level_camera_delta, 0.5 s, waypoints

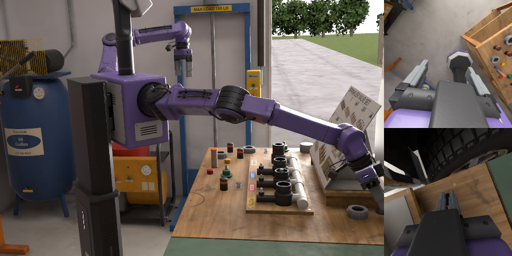R 521 505 1116, 47 87 -17, -34 0 -94, 10. L -51 226 2114, 0 100 0, 54 0 -84, 94. Base. Camera 553, -1 23 97, 100 4 0

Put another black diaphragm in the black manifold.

R392430549500511500490 L500499500500500500500 B500500500
